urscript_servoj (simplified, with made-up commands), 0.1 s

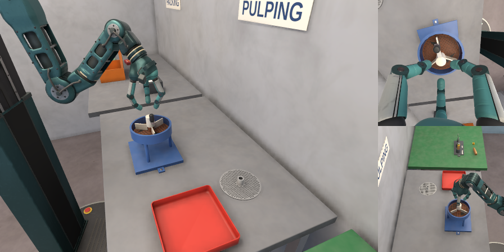R joints -4 2 134 -19 -99 -160, 396 -13 221, 0 0 -100, -90 43 0, 46, tips 0 -31 152, 27 15 152, -27 15 152. Torso joints 813. Camera 501 -715 548, 5 85 -52, 100 -7 -2
servoj([-0.0677, 0.0317, 2.3452, -0.3229, -1.7330, -2.7898])
rq_move(176)
set_thumb([0.000, -0.031, 0.152])
set_index([0.027, 0.015, 0.152])
set_middle([-0.027, 0.015, 0.152])
set_torso([0.813])

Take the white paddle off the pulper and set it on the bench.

servoj([-0.0677, 0.0396, 2.3528, -0.3238, -1.7486, -2.7950])
rq_move(175)
set_thumb([0.000, -0.031, 0.153])
set_index([0.027, 0.016, 0.153])
set_middle([-0.027, 0.016, 0.153])
set_torso([0.787])
